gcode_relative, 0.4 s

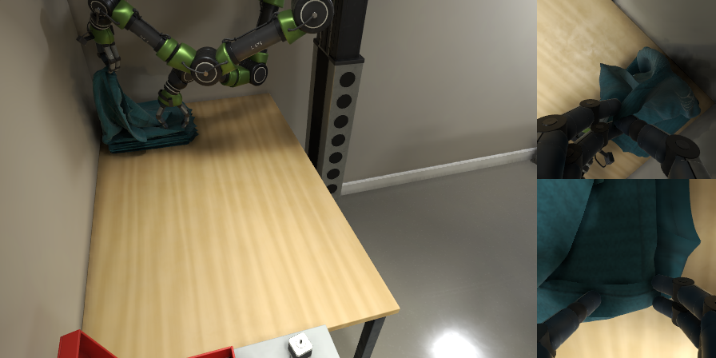R 549 6 908, 0 0 -100, -100 -2 0, 50, tips 0 -34 145, 12 33 146, -12 33 146. L 726 44 1177, 0 0 -100, 62 -79 0, 0, tips 0 -4 142, 12 -13 143, -12 -6 147. Base. Camera 498 1365 1716, -19 -75 -64, -97 23 1

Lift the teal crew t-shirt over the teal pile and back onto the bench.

T1 G91 G1 X0.9 Y0.1 Z-1.5 A0.0 B0.0 C0.0 S50.1
